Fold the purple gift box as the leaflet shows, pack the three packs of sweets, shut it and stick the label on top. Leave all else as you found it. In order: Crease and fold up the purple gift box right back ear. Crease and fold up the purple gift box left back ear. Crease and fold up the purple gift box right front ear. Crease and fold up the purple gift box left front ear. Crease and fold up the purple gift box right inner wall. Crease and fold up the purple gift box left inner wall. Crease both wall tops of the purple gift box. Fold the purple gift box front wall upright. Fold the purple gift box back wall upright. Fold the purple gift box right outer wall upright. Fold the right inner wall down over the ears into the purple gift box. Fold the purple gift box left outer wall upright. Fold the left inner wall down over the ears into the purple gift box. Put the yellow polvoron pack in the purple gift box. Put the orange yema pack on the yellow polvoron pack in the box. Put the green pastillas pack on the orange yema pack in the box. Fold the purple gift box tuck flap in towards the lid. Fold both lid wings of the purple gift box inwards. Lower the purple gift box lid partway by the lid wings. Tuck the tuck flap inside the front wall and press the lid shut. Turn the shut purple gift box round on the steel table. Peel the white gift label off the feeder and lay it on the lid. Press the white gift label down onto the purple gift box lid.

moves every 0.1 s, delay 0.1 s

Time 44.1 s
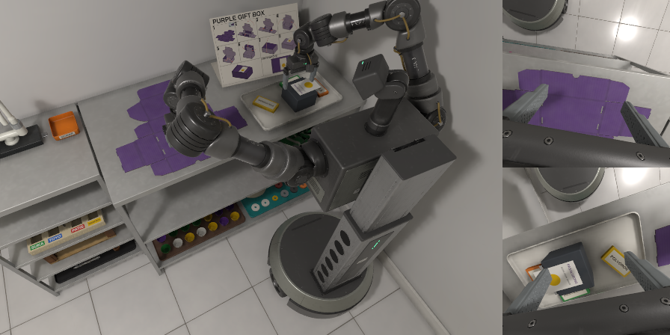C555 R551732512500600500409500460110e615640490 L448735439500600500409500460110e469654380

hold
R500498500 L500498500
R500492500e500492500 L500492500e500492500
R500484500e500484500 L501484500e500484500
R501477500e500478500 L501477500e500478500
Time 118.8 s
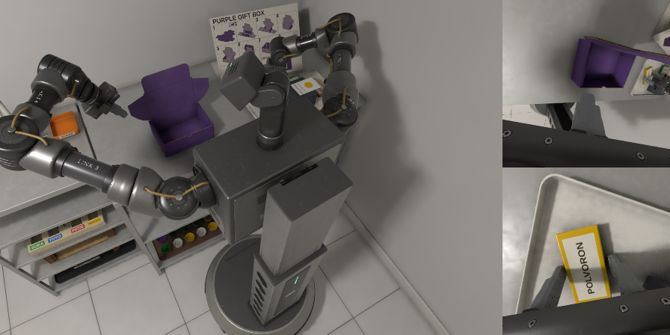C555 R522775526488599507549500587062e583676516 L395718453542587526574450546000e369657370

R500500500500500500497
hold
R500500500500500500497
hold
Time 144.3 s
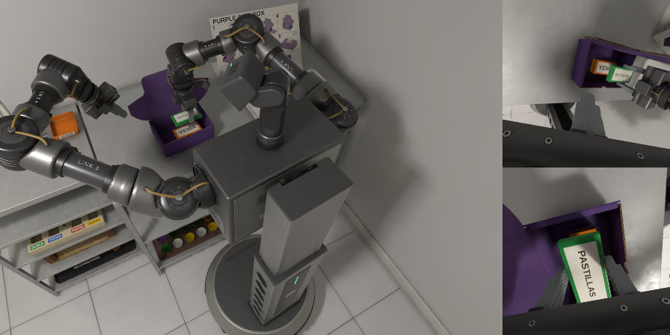C555 R442751483500600500550500414054e501662487 L396718453542587526574450546000e369657370

R499511499
R498523499500499500500
R498530499
R498530499
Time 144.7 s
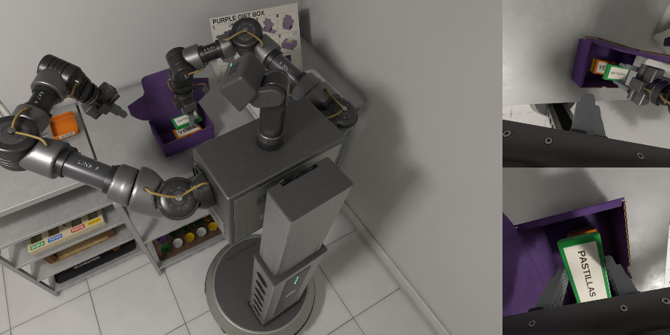C555 R442757482500600500551500414054e500665488 L395718452542587527574450546000e369657370

R498526499
R499520499500500500512
R500511499
R501504500
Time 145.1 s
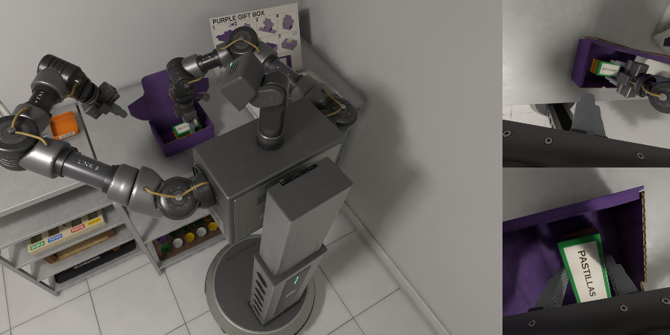C555 R441767482501600500551500414063e498673488 L395718453542587526574450546000e369657370

hold
hold
hold
R501486501
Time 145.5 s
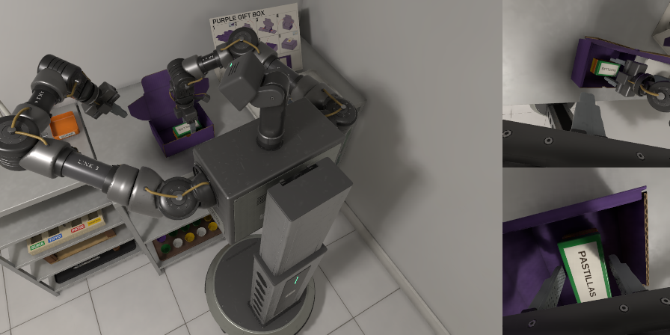C555 R441767482500600500551500414066e498674488 L395718453542587526574450546000e369657370

R504472502499500501487
R511461502498500504500e525471515
R521461500495500509460e544473529
R534475499490500517461e573491549
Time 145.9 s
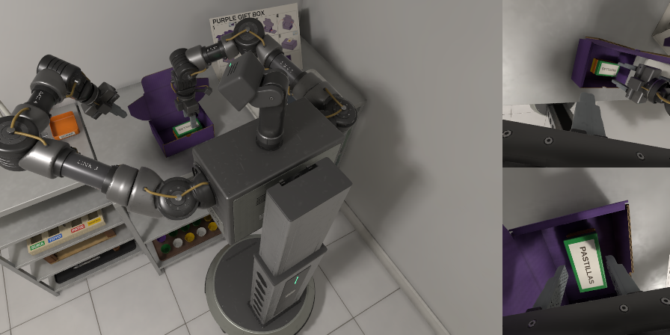C555 R444756483496600498551500414051e502667491 L395718452543587527573450546000e369657370

R543492497486500524460e595516558 L502498503
R542501496486500524471e595528549 L506489513
R533502496488500519500 L511477525
R518501496493500511500 L516466536500501500500
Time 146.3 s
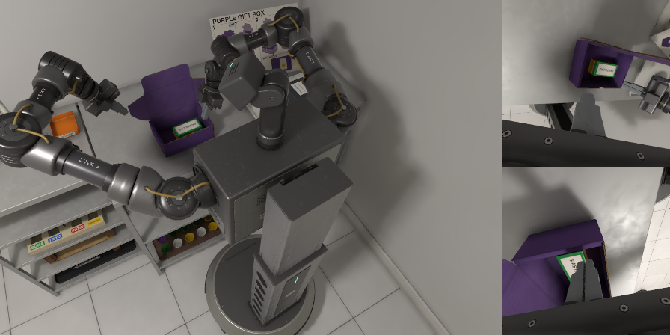C555 R459752482468593482551501414000e535669511 L397716456542587526574450546000e370656371

L521462543
R500500499 L528467549
L536475552500501500500
L543486552
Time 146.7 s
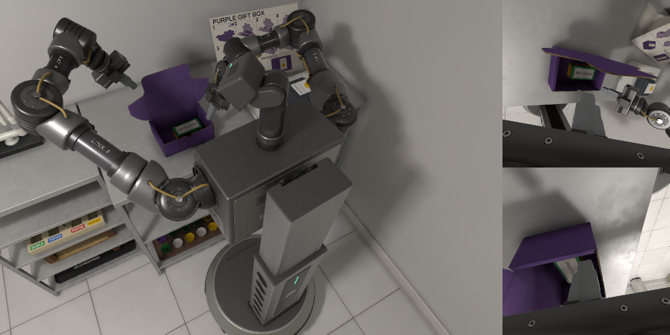C555 R462752481462590478551500414000e546674515 L406702474543587526574450545000e379647389

L547495550e536494546
L541501540
L530502529501500500500
L516502516
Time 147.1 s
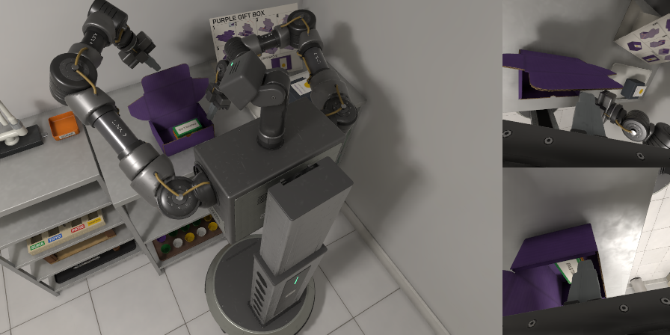C555 R463752482462590478551500414000e546674515 L423700493543587525575450545000e394644408

hold
hold
L499499499
hold
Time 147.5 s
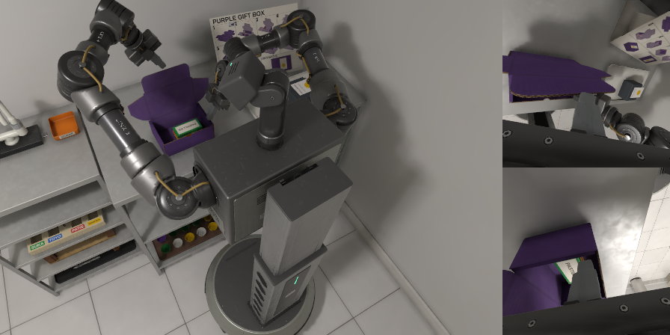C555 R462752481463590478551500414000e546674515 L425700496543587526574450544000e397644412

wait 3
L500499499
hold
hold
L500500500
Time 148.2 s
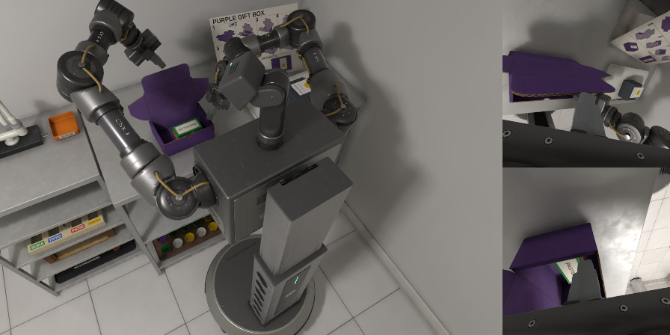C555 R463752481462590478551500414000e546674515 L425700495543587526574450544000e397644412

hold
R499503499 L500503500
R498509498 L499509499500501500500
R498513498500501500500 L499512498
R499511499 L500510498
R500507499 L502506497
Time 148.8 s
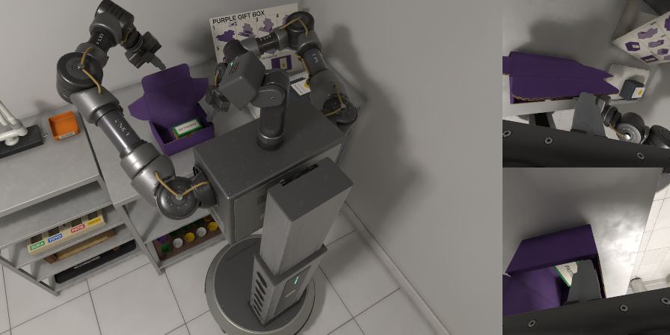C555 R462755481462590478551500414000e545676515 L425703495543587525575450544000e396646412

L504505493
L506507488
L509510484
L511515480
